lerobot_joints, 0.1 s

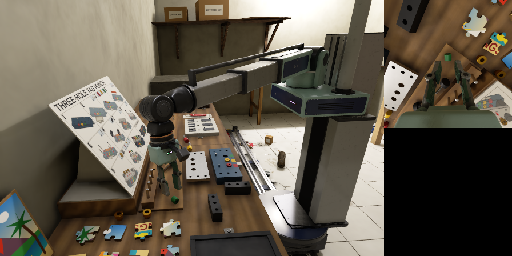R joints -38 86 190 202 10 -86 -90, 694 556 55, -11 14 -98, 79 61 0, 29. Torso joints 687. Base. Camera 648 1079 443, -3 -93 -37, -100 5 -3
{"j1.pos": -38.1, "j2.pos": 86.1, "j3.pos": 189.8, "j4.pos": 201.6, "j5.pos": 10.1, "j6.pos": -86.0, "j7.pos": -90.1, "grip.pos": 30, "t1.pos": 686.6, "forward.pos": 0.0, "left.pos": 0.0, "turn_left.pos": 0.0}

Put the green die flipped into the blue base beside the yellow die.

{"j1.pos": -37.1, "j2.pos": 85.6, "j3.pos": 189.3, "j4.pos": 201.1, "j5.pos": 13.0, "j6.pos": -85.5, "j7.pos": -91.1, "grip.pos": 30, "t1.pos": 686.6, "forward.pos": 0.0, "left.pos": 0.3, "turn_left.pos": 0.0}
